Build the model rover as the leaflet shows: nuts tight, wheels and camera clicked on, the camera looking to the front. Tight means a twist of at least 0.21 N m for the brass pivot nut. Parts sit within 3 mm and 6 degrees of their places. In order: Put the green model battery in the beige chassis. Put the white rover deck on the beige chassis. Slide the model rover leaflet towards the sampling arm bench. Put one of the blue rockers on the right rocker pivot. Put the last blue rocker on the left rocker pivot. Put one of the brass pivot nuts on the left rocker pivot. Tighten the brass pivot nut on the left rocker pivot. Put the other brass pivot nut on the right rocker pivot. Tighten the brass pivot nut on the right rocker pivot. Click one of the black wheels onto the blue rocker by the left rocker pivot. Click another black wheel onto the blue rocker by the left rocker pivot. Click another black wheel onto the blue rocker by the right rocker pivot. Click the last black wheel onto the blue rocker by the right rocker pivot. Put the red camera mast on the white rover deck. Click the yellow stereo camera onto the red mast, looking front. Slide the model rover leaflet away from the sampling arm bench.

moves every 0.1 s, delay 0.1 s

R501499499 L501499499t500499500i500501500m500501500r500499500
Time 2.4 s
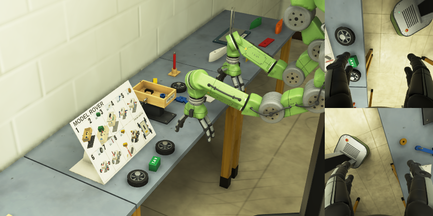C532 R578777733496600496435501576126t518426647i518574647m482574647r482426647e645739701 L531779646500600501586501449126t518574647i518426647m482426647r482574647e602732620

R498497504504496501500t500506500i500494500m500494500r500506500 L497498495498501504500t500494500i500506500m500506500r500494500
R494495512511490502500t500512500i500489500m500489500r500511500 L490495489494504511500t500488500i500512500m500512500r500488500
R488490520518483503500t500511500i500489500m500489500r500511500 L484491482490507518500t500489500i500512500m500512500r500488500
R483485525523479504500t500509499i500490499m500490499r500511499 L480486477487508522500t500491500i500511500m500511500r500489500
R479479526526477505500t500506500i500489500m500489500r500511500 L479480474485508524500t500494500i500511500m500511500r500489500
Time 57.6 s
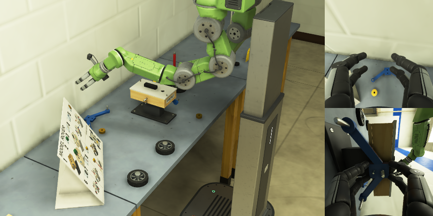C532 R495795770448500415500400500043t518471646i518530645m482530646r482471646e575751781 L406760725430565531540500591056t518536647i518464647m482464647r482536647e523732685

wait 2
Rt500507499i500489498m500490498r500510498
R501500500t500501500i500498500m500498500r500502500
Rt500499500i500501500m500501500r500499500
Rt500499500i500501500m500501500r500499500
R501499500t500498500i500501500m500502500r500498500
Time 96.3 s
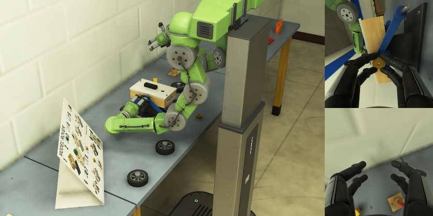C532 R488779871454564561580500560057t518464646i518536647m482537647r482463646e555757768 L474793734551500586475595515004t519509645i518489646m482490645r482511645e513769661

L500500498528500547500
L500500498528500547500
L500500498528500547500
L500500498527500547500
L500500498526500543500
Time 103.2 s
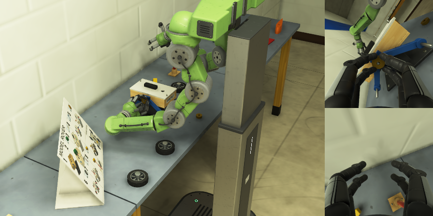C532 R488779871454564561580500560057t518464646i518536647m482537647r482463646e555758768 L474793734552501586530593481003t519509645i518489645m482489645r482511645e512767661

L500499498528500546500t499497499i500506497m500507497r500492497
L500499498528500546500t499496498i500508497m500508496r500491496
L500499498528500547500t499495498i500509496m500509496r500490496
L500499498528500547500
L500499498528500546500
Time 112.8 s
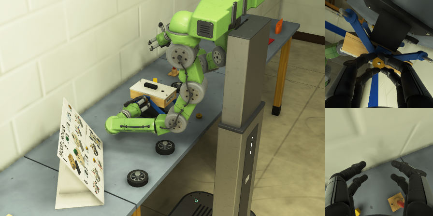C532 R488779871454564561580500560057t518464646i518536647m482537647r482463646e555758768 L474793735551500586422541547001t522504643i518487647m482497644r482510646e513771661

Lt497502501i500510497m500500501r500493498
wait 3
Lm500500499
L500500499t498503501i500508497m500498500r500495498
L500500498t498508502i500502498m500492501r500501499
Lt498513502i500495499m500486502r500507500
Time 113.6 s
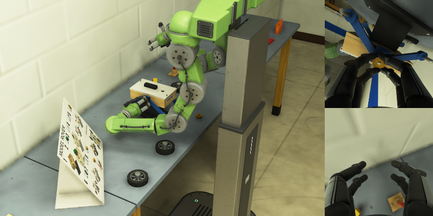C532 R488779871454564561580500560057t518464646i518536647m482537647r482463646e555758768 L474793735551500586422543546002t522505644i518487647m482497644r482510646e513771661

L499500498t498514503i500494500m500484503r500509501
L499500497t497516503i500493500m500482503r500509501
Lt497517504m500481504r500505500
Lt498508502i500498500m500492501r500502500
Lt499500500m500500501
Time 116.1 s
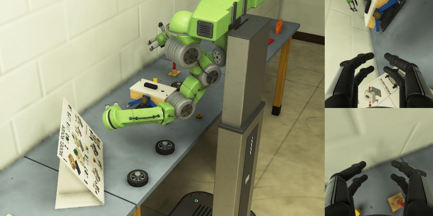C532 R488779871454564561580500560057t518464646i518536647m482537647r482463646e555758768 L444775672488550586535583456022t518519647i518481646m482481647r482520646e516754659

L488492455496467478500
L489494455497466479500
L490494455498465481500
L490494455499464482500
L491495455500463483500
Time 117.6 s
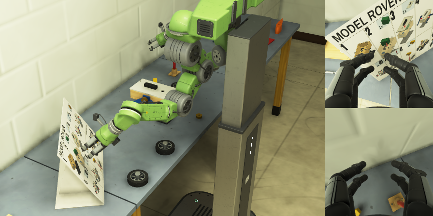C532 R488779871454564561580500560057t518464646i518536647m482537647r482463646e555758768 L427770599434575503528521594022t518519647i518481646m482481647r482520646e513748654

L493499455506461505500
L492499455507461507500
L492500455506462508500
L493500458505464509500
L493500464504469510500
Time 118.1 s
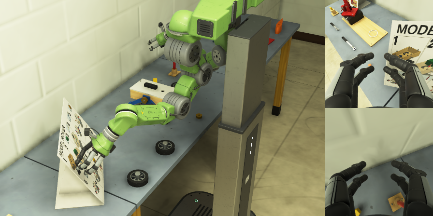C532 R488779871454564561580500560057t518464646i518536647m482537647r482463646e555758768 L423771578435570471468509594022t518519647i518481646m482481647r482520646e511749652

L495500471502475509500
L496500478501481507500
L498499486500488505500
hold
L501499498
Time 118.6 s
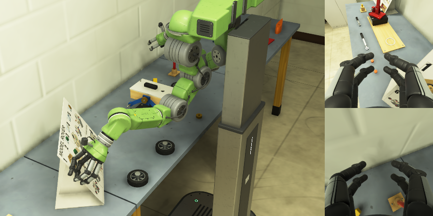C532 R488779871454564561580500560057t518464646i518536647m482537647r482463646e555758768 L420771565440564452437500578022t518519647i518481646m482481647r482520646e508750650

hold
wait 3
L501500501
hold
hold
hold
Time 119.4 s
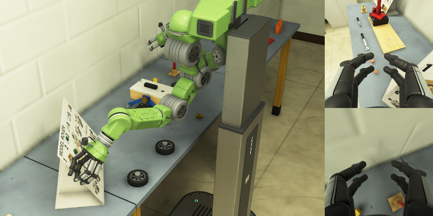C532 R488779871454564561580500560057t518464646i518536647m482537647r482463646e555758768 L421771565440564451437500578022t518519647i518481646m482481647r482520646e509751650

B499498500
B497490500
B494479500
B491468500
B487459500
B485450500
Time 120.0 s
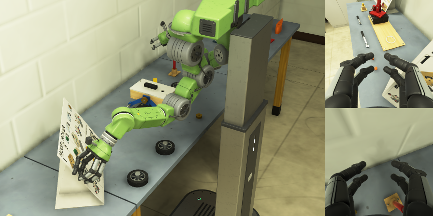C532 R493778875454564562580499560057t518464646i518536647m482537647r482463646e560758773 L425772570441564452437500578022t518519647i518481646m482481647r482520646e515751655

B483443500
B482439500
B481436500
B481436500
B481437500
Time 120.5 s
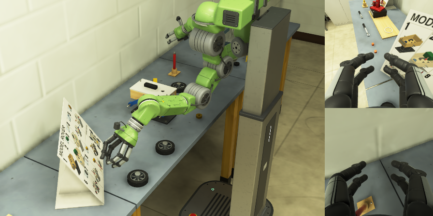C532 R517779897454564561580500560057t518464646i518536647m482537647r482463646e583758794 L449771591440564452437500578022t518519647i518481646m482481647r482520646e537751676

B482441500
B484446500
B486453500
B488461500
B491471500
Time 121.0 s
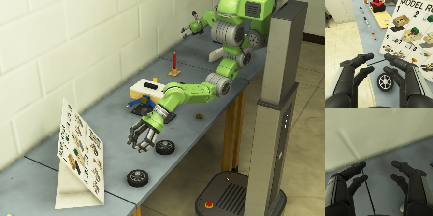C532 R540779919453564561580500560057t518464646i518536647m482537647r482463646e606758815 L473770613440564451437500578022t518519647i518481646m482481647r482520646e560751697

B495482500
hold
hold
hold
hold
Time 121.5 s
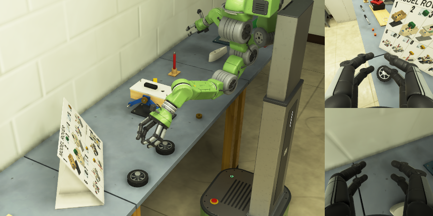C532 R546779924453564561580500560057t518464646i518536647m482537647r482463646e612758821 L479770619440564451437500578022t518519647i518481646m482481647r482520646e566751703

hold
hold
R502502485503492492500t500503501i500496500m500496500r500503501
R500504467507484483500t500509501i500491500m500491500r500509501
R499506451511477476500t500512500i500488500m500488500r500512500
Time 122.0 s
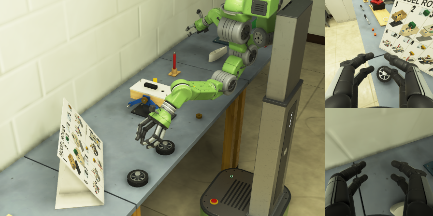C532 R546779922454565561577496563056t518464646i518536647m482537647r482464646e613758820 L478770619440564451437500578022t518519647i518481646m482481647r482520646e566751703

R500507443512472472500t500505499i500493499m500493499r500507499
R500508439512469470500t500516495i500476493m500476493r500523493
R500509440511468470500t500502500i500497500m500497500r500503500
R500509440511466471500t500511497i500485495m500485495r500515495
R501509440510465472500t500495502i500509503m500508503r500492503
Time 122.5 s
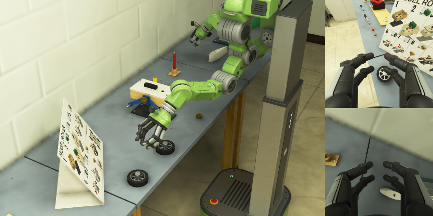C532 R545783894460574554527453584018t518481644i518515644m482516644r482484644e619760805 L478771618440564452437500578022t518519647i518481646m482481647r482520646e566751703

R500509439509465473500
R500509439508464473500
R500509439508463474500i500504501
R500509440507462475500
R500509440506462476500
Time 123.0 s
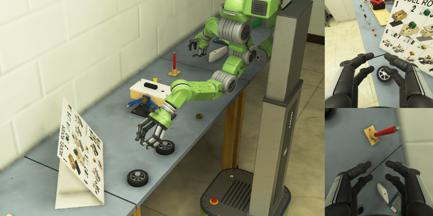C532 R545788862467583545451444567031t518476646i518523647m482523647r482477647e628760796 L478771618440564452437500578022t518519647i518481646m482481647r482520646e566751703

R501509440505461477500
R500509440505460478500
R500509440504460479500e503499505
R500510440503459480500e499500506
R500509440502459481500e495499505
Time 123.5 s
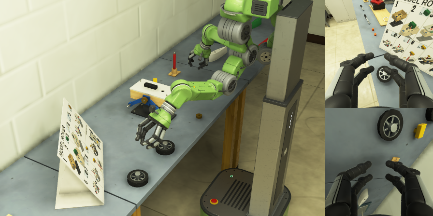C532 R545793831475591534405470509031t518476646i518524647m482524647r482476647e634758796 L478771618440564452437500578022t518519647i518481646m482481647r482520646e566751703

R499509440501458482500e491499505
R500509440501458483500
R500510440500457484500
R500509440499457485500
R500509439498457486500
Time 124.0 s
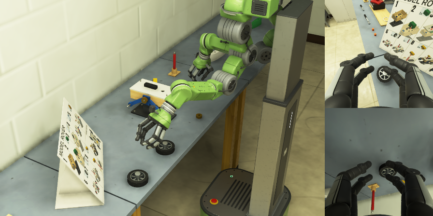C532 R545797799483596523420500439031t518476646i518524647m482524647r482476647e629758798 L478771618440564452437500578022t518519647i518481646m482481647r482520646e566751703

R500508439498456487500
R500509439497456488500
R500509440496456489500
R500509440495455490500
R500510441494456492500
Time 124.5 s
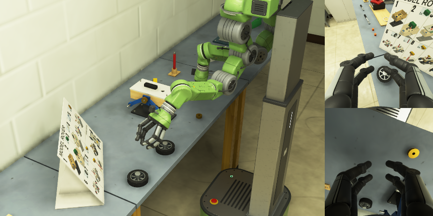C532 R545802768492599511487510401031t518476646i518524647m482524647r482476647e618757794 L478771618440564452437500578022t518519647i518481646m482481647r482520646e566751703

R501513451494462494500
R501516462495470496500
R501517478496481497500
R501515491498490499500
R501509499499496500500
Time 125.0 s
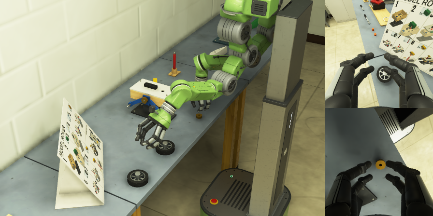C532 R545810745500600501545501411031t518476646i518524647m482524647r482476647e609758786 L478771618440564452437500578022t518519647i518481646m482481647r482520646e566751703

hold
R501500501499500500500
hold
R501501500
R500507499
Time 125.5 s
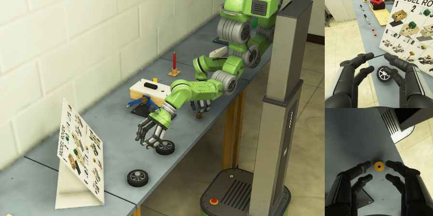C532 R545812745500600500549500413031t518476646i518524647m482524647r482476647e609759787 L478771618440564452437500578022t518519647i518481646m482481647r482520646e566751703

R499514499
R500517499
R500515500
R501511500
R501508501e501506501
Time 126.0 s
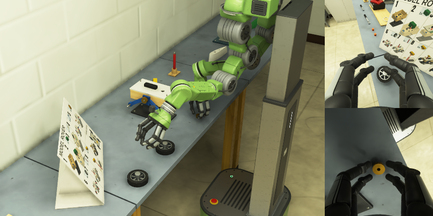C532 R544818744500600500548500413031t518476646i518524647m482524647r482476647e609761786 L478771618440564452437500578022t518519647i518481646m482481647r482520646e566751703

R501504500
hold
R501499500
hold
hold
hold
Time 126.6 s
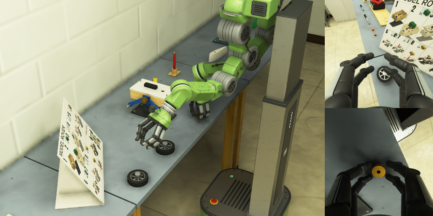C532 R544821744500600500548500413031t518476646i518524647m482524647r482476647e609763786 L478771618440564452437500578022t518519647i518481646m482481647r482520646e566751703

R501500501
R501500502
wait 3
Rt500505500i500495500m500494500r500506500
Rt500511500i500489500m500488500r500511500
Rt500511500i500488500m500488500r500512500
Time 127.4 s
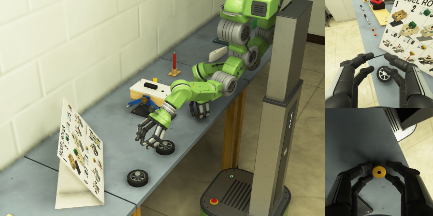C532 R544821745500600500548500413027t518479646i518522647m482521647r482478647e609763787 L478771618440564452437500578022t518519647i518481646m482481647r482520646e566751703

Rt500502500i500495499m500495499r500505499
Rt500505498i500491497m500491497r500509497
Ri500493497m500493497r500507497
Rt500504499i500495498m500495498r500506498
Ri500496499
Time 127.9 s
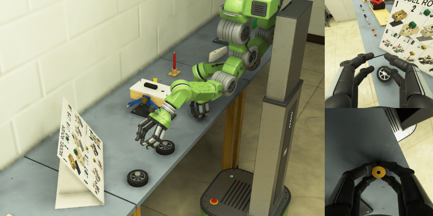C532 R544821745500600500548500413008t518487646i518512646m482512646r482487646e609763787 L478771618440564452437500578022t518519647i518481646m482481647r482520646e566751703

hold
hold
R501489501498499501500
R499479503496499502500
R494472510489498506500
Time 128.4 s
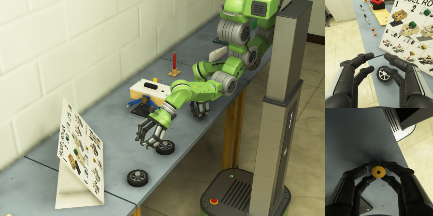C532 R544817745498600497549498413009t519487646i518512646m482512646r482487646e610762788 L478771618440564452437500578022t518519647i518481646m482481647r482520646e566751703

R488471517482497511500t500503499i500495498m500495498r500506498
R484472523478496514500i500494498m500494498r500507498
R481475526477496515500t500504499
R480479526478496516500i500493497r500508497
R478481526478496516500i500492497m500493498
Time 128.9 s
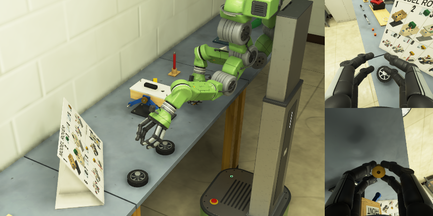C532 R536804754480591464556481420008t519488646i518512646m482511646r482488646e620764795 L478770618440564452437500578022t518519647i518481646m482481647r482520646e566751703

R477483527478496516500t500504498r500508497
R477485528478497517500
R476488529478497518500
R476491530478498518500
R475494530478498518500t499503499i500494498m500496498r500506498
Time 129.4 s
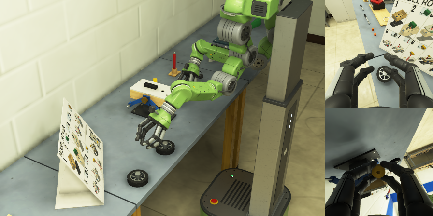C532 R523795767460561431569470434007t519488646i518511646m482510646r482488646e624767798 L478771618440564452437500578022t518519647i518481646m482481647r482520646e566751703

R474498530479498518500t499504499i500493498m500495498r500507498
R473501529479499518500t499503499i500494498m500496498r500506498
R474502527480499517500i500495498m500497499r500505498
R477501521483500515500i500494498m500496499r500506498
R481500513486501512500i500495498r500505498
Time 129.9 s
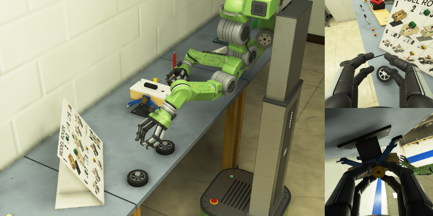C532 R508794781451517415580471448007t519488646i518511646m482511646r482488646e611770804 L478771618440564452437500578022t518519647i518481646m482481647r482520646e566751703

R486501502490501508500
R490500495493500506500
R495499494
hold
hold
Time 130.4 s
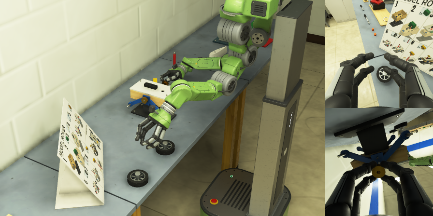C532 R502794782449499414583473451007t519488646i518511646m482511646r482488646e601769808 L478771618440564452437500578022t518519647i518481646m482481647r482520646e566751703

R502500500500501500500
hold
hold
R501499500
R500499498
R499498496
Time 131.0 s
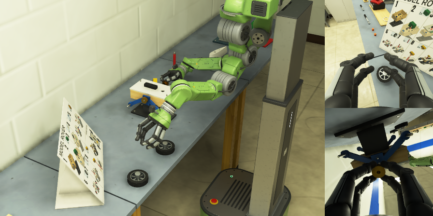C532 R502794782449500414583473451007t519488646i518511646m482511646r482488646e602769807 L478771618440564452437500578022t518519647i518481646m482481647r482520646e566751703

R499498495
R499498495501500500500
R499498495
R499498495
R499499495
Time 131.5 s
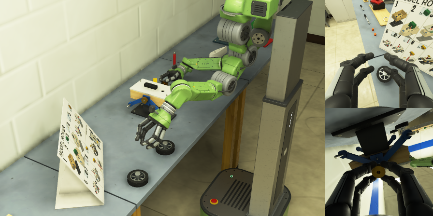C532 R501793779449500414583474450007t519488646i518511646m482511646r482488646e602769807 L478771618440564452437500578022t518519647i518481646m482481647r482520646e566751703

R498499495
R498499495
R498499495
R499499496
R498499496
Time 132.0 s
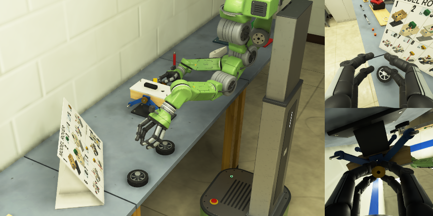C532 R499793776449500414583474450007t519488646i518511646m482511646r482488646e601769806 L478771618440564452437500578022t518519647i518481646m482481647r482520646e566751703

R498499495
R499500495
R499500495
R498499495
R498499496
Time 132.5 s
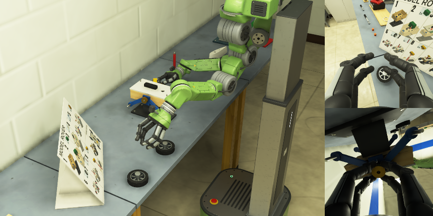C532 R498793774449500414583474450007t519488646i518511646m482511646r482488646e600769805 L478771618440564452437500578022t518519647i518481646m482481647r482520646e566751703

R500500498
hold
Ri501493497m501494497r501506498
Rt500504499i501492497m501493497r501507498
R501500498499500498500
R501500499494500489500
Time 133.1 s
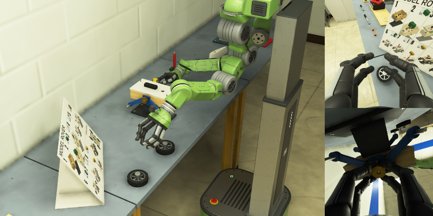C532 R497793773449500414583474450006t519489646i518511645m482510646r482489646e600769805 L478771618440564452437500578022t518519647i518481646m482481647r482520646e566751703

R501500499487500478500
R501500499479500465500
R501500499473500456500
R501500498470500451500i500493497
R501499497470500450500
